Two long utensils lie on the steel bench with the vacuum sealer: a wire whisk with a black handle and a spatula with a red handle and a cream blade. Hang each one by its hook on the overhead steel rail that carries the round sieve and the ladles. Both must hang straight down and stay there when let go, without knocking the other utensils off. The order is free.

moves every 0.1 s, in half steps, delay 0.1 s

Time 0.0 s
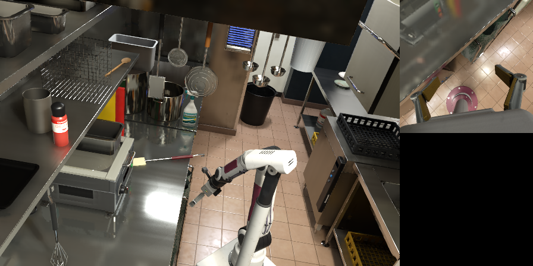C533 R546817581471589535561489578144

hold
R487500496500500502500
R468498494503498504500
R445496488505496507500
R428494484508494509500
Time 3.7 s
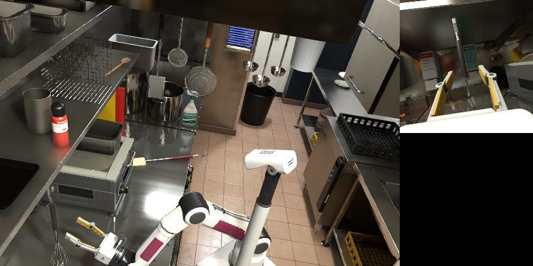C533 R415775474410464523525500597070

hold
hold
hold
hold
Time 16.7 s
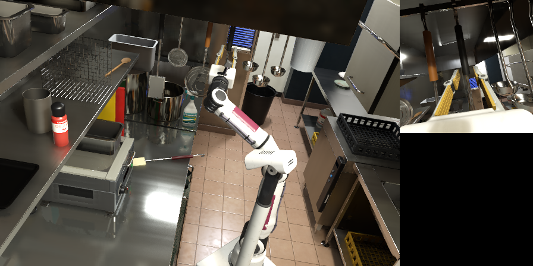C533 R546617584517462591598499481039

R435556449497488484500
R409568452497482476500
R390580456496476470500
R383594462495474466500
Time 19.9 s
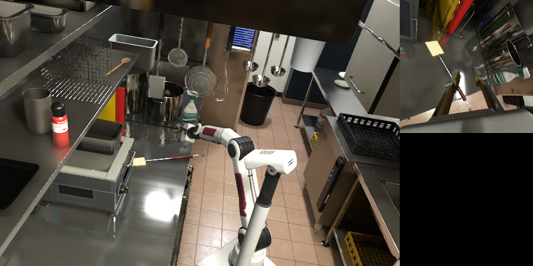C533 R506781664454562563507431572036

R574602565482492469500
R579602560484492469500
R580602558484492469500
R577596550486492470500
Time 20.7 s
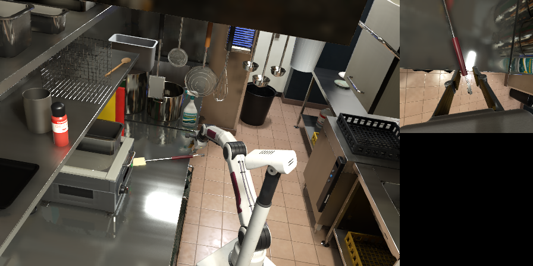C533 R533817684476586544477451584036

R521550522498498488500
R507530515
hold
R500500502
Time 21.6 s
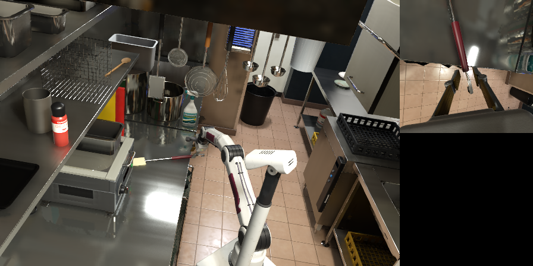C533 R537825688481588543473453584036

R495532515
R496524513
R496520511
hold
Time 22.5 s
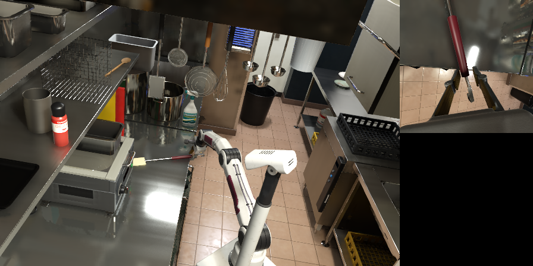C533 R536833692481589542473454584036

hold
hold
hold
R500496502
R500488502
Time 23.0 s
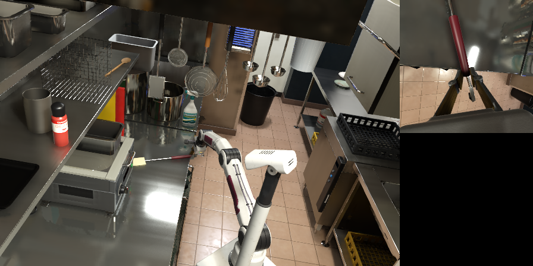C533 R536833692481589542473454584020

R500476500
R500464500
R500464500
R500478500
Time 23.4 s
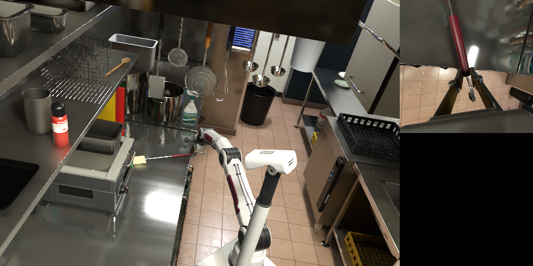C533 R536828692481589543473454584020

hold
hold
hold
R524494495500496502500
R549490489500490500500
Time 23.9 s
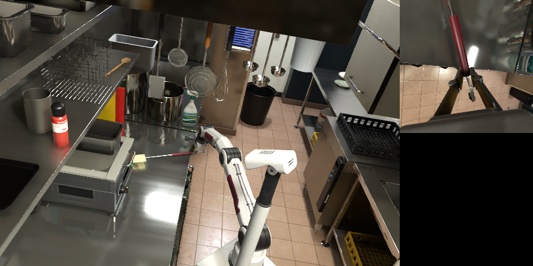C533 R536827692481589543473454584020

R568482475500480498500
R567482458497470494500
R551482439497464494500
R530488425497462494500
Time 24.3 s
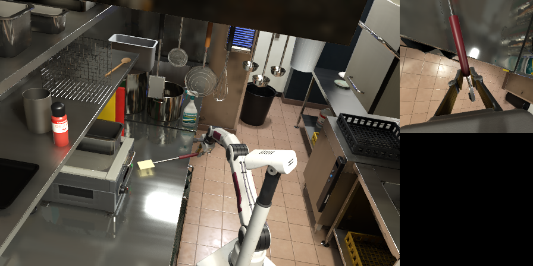C533 R547824686478589540460454579020

R497492409496460499500
R470496398496460501500
R449498394495464505500
R440500391495466507500
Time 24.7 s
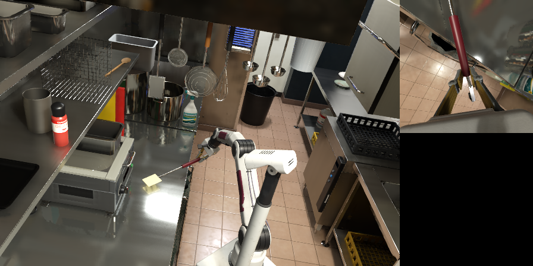C533 R546822670469590532440456567020

R439506396496468509500
R440512402496470509500
R449524418497474505500
R462534438500476502500
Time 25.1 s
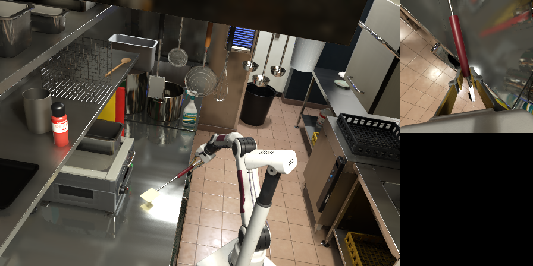C533 R535824651460589524430454555020

R474540462500484500500
R488538480500490500500
R495530493
R500524498500498500515
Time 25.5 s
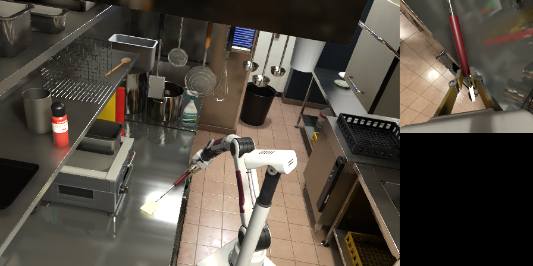C533 R531831644458589521425454547020

R500514500
hold
hold
hold
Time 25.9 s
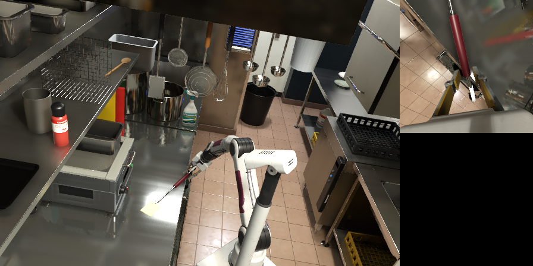C533 R531833644458588520425454547036

hold
R506486497
R513470491
R518458488
R518456486500500500503
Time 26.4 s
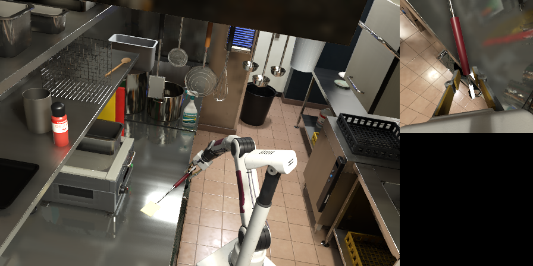C533 R532830643458588521425453547036

R510454490506502501500
R501452494513502504504
R480462502524502506500
R464478513530504506500
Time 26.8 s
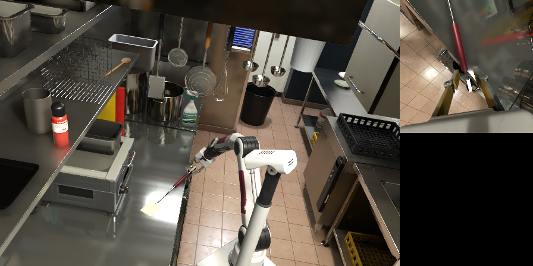C533 R534821641457587526426450545040

R452496517533506502500
R455504519534508497504
R458508514531510492500
R465510509526512489500
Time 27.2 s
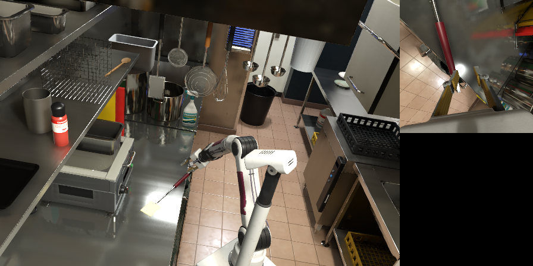C533 R525820644458579545428441536044

R476510503518510486500
R487508498510508490500
R492504500507506493500
R490500500507504495500
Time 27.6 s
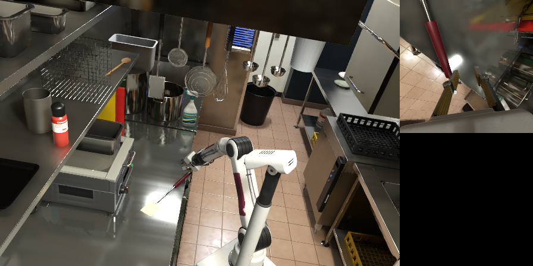C533 R521822645466576555426442534044

R488496502507504495500
R488496502507504495500
R492502500505506493503
R491504494504508487500
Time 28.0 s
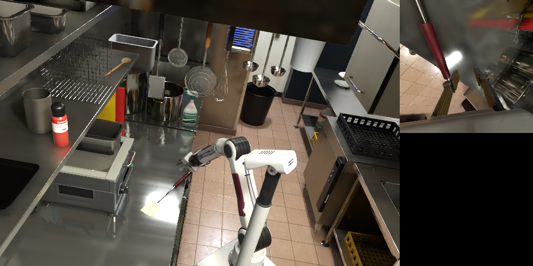C533 R520822645471575559425444534044

R487504486504510481500
R484500479505514473500
R481498467502516467500
R484494460497516466500
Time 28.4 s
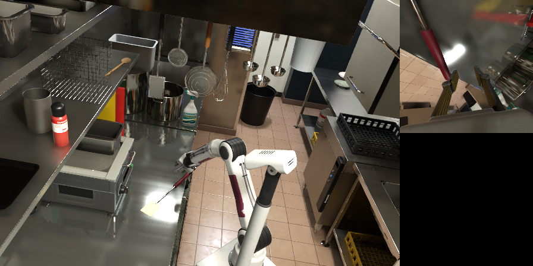C533 R517822643484576563421452538047

R486490450489516465500
R484486440483514465500
R485486432477512466500
R486492429475510468500
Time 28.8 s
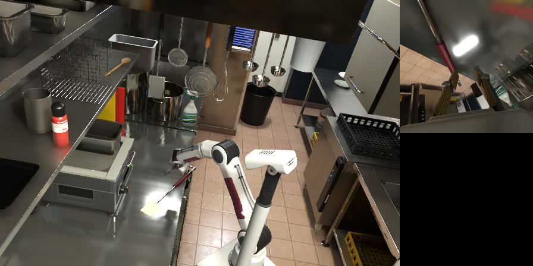C533 R514820633507581558416473548047

R491506432472508473500
R493520442475504476500
R497536462480502483500
R498544478490502490500
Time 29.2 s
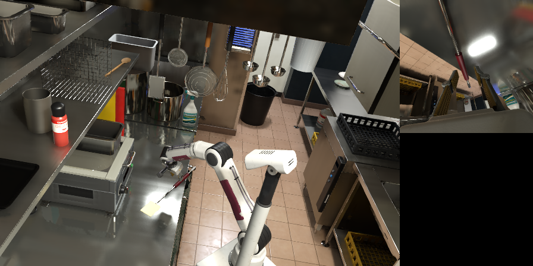C533 R513821621524587544415496553047

R501532494
hold
hold
hold
hold
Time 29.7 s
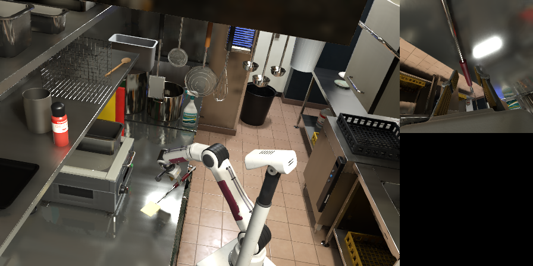C533 R512826619527587541416500554047

R500506500
R502510500
R502514500
R502514500
R500514500
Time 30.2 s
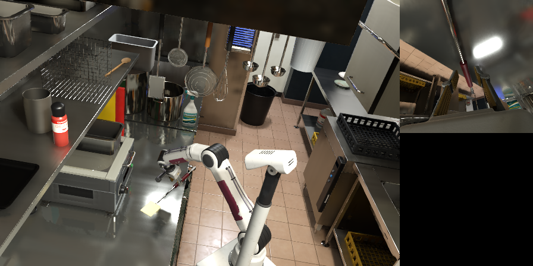C533 R513828619527587541416500554047

R500514500
R500514502
R500514502
R500512502
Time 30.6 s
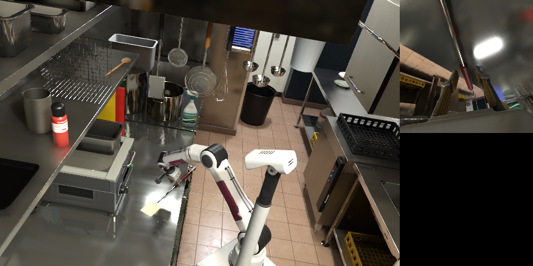C533 R513831619527587541416500554047

R500512500
R500512500
R500514500
R500514500
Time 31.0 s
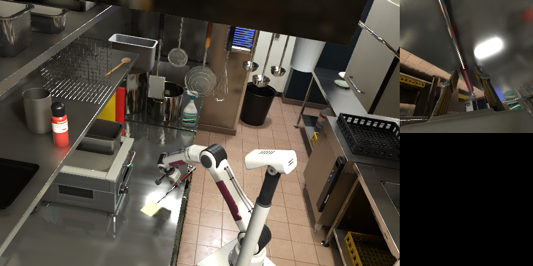C533 R513833620527587541416500554047

R500514500
R500500500
hold
hold
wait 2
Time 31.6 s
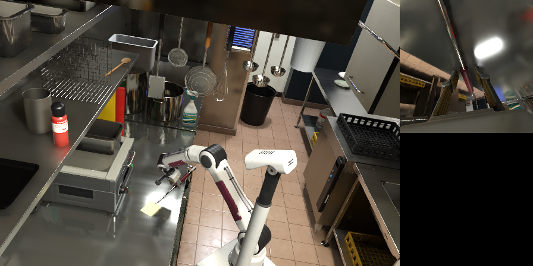C533 R513833620527587541416500554047

hold
hold
R500500500500500500460
R500500500500500500460
R500500500500500500460
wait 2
R500500500500500500462
hold
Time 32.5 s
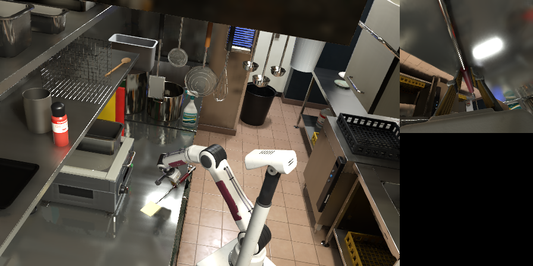C533 R513834620527587541416500554021

hold
R500498500
R500492500
R500484500
R500470500
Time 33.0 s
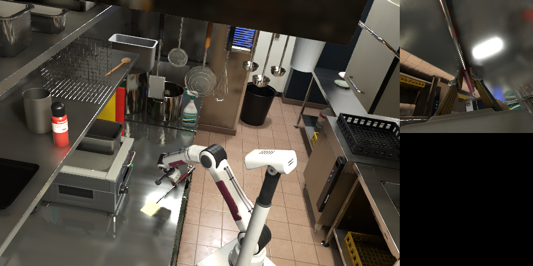C533 R513833620527587541416500554021

R500464500
R500470500
hold
hold
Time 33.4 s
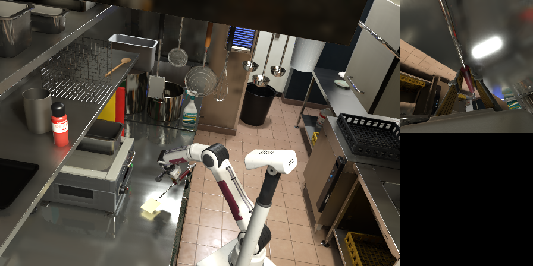C533 R513827620526587541416500554021

hold
R495470493502494498500
R489440486503486495500
R474408472507476493500
R463396464510468488500
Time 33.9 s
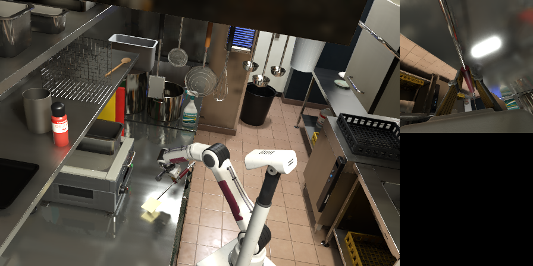C533 R512823618526586543414500551021

R450388455514464487500
R448386451514462487500
R445386448516462487500
R447386445516462489500
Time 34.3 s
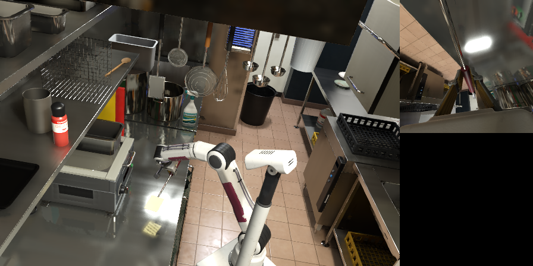C533 R504803611521581555405504531021

R448388443518464490500
R452388440518466490500
R453388438518466490500
R455386435519466492500
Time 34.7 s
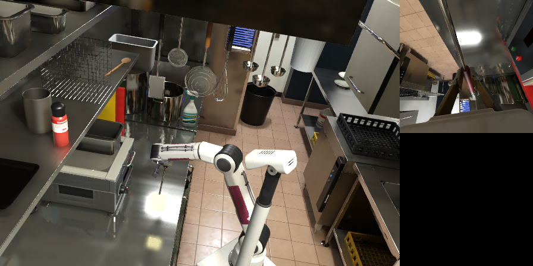C533 R494782600512573568401508508021

R457386435521466492500
R459388435521466494500
R463388434521466494500
R467386433523466493500
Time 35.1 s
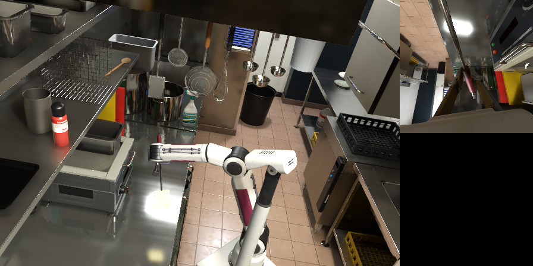C533 R486761588499563578402514488021

R470384430523466493500
R475384432525466493500
R481380432526468495500
R486380438526470495500
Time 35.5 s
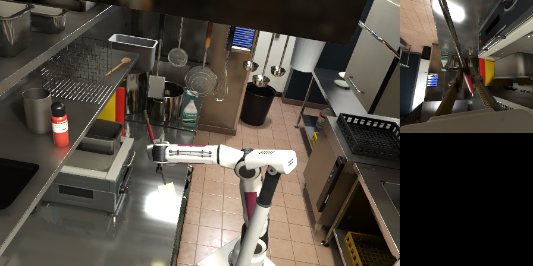C533 R480739575483551584407521469021

R495376442526472497500
R504374448528476499500
R518372454527480501500
R527372462527484503500
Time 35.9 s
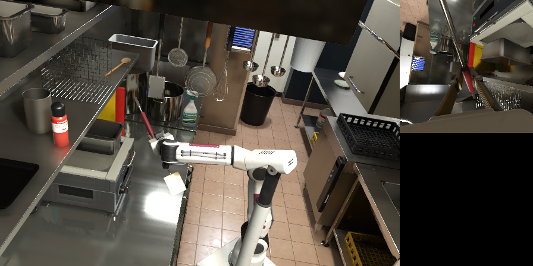C533 R479716564469537588415530457021

R540372474525488505500
R548372485526492507500
R558376493524496508500
R565378502522500510500
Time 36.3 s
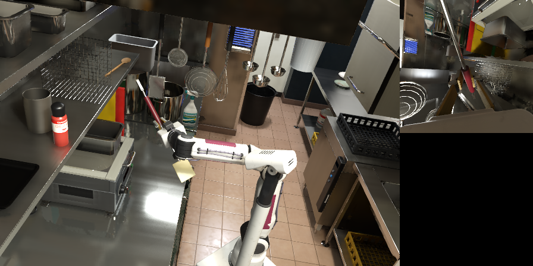C533 R485692559460521589418536455021

R573382508521504512500
R578386513519506515500
R583392517519508515500
R587394518517508515500
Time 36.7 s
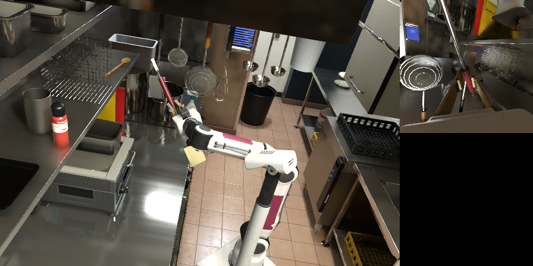C533 R498670560460507591415535461021

R589396517517510515500
R593396517520510517500
R593398517520512519500
R594400514520512519500
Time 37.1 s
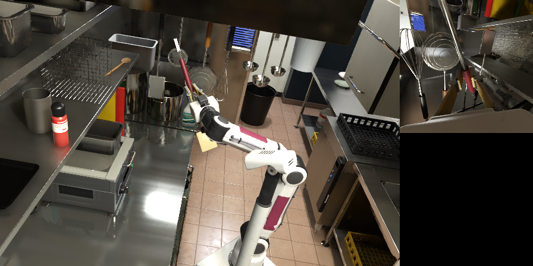C533 R515651563465493593410531469021

R594400512522512518500
R598400510522512518500
R600402509522514520500
R600406511522516520500
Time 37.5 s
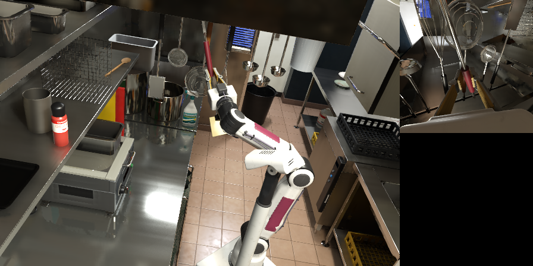C533 R533632565474477594405524479021

R597414518523520522500
R590422525521522522500
R576438532519522523500
R564452536514520522500
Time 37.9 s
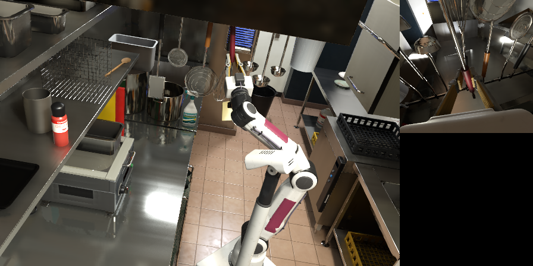C533 R551616568489462592401512493021

R546466538512518518500
R535476534507514513500
R518486521
R508494509
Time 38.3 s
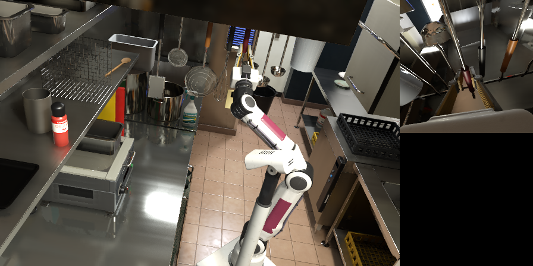C533 R561608575504454589400500505021

hold
hold
R500502512504502501500
R503504526506504501500
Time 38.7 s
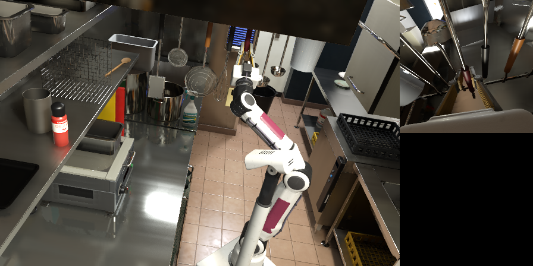C533 R562607576506454589400499506021

R503504536
R505502536504502499500
R505500536
R503502534
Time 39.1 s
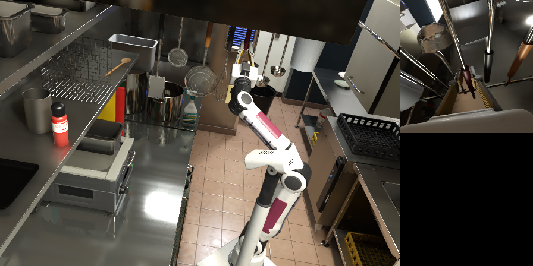C533 R562608582507451587400499508021

R502502530
R502504522
R503506516
R500510510
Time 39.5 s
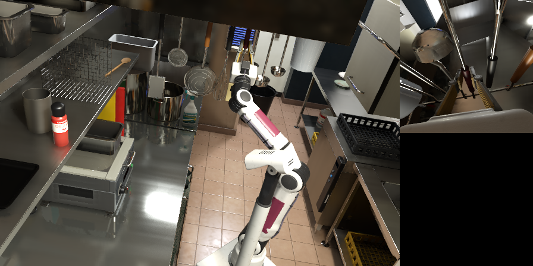C533 R563608588507451587400499508021

R499514506
R500518502
R502518500
R502518498
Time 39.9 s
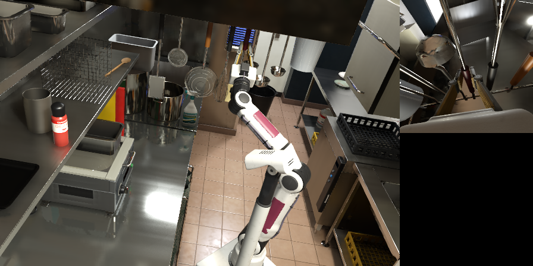C533 R563611589507450586400499508021

R499518496498500500500
R499516496
hold
R498510500
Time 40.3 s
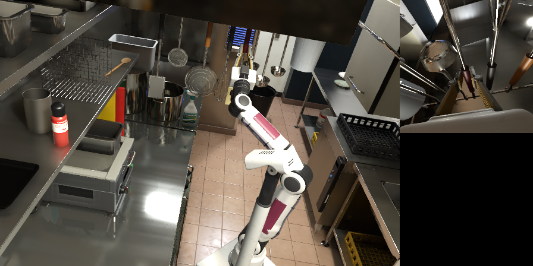C533 R563613588507451587400499508021

hold
hold
hold
R496510503
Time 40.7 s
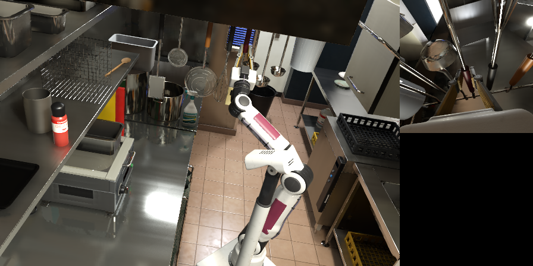C533 R563613588507450587400499508021

hold
hold
hold
hold
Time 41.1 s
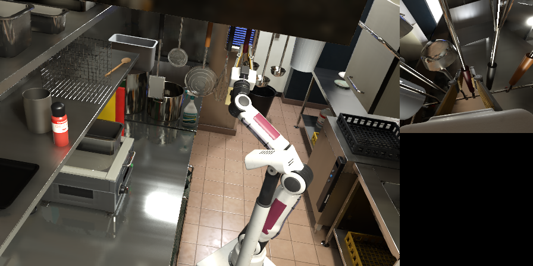C533 R563613588507450586400499508021

hold
hold
hold
hold
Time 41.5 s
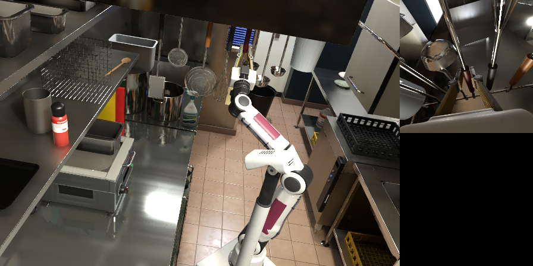C533 R563613588507450586400499508021

hold
hold
hold
hold
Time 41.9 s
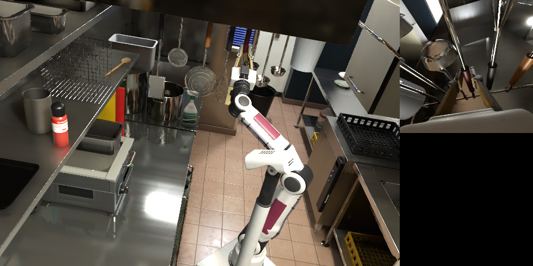C533 R563613588507450586400499508021

hold
hold
hold
hold
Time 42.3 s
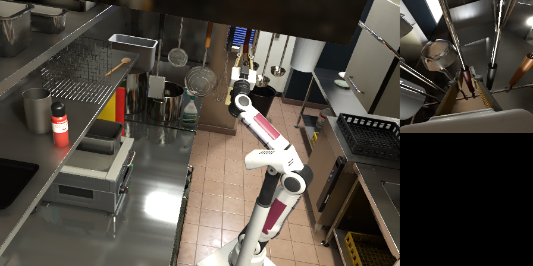C533 R563613588507450586400499508021

hold
hold
hold
hold
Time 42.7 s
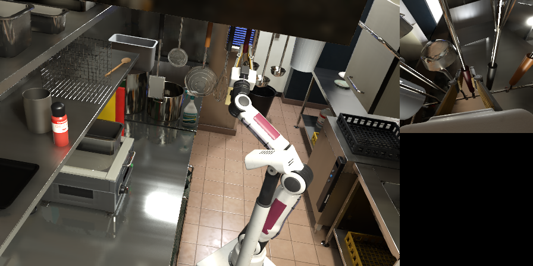C533 R563613588507450586400499508021

hold
R500500500500500500500
hold
R500500500
hold
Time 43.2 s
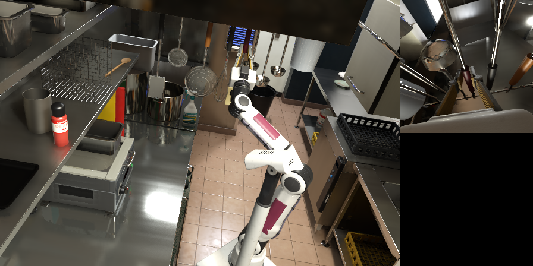C533 R563613588507450586400499508021

hold
R500500500500500500519
hold
hold
hold
